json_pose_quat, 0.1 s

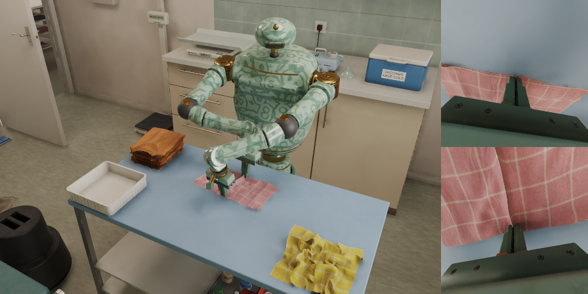R 374 15 14, 10 -1 -99, -10 -100 0, 2. L 532 -4 15, -22 3 -97, -14 -99 0, 3. Base. Camera 1613 611 1001, -74 -43 -52, -49 87 -2
{"right": {"position": [0.374, 0.015, 0.014], "rotation": [0.005, 0.997, -0.050, 0.052], "gripper": 0.002}, "left": {"position": [0.532, -0.004, 0.015], "rotation": [0.006, -0.991, 0.070, 0.114], "gripper": 0.003}, "base": [0.000, 0.000, 0.000]}

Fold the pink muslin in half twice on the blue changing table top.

{"right": {"position": [0.375, 0.014, 0.024], "rotation": [0.003, 0.997, -0.052, 0.051], "gripper": 0.001}, "left": {"position": [0.532, -0.003, 0.024], "rotation": [0.006, -0.991, 0.072, 0.115], "gripper": 0.001}}
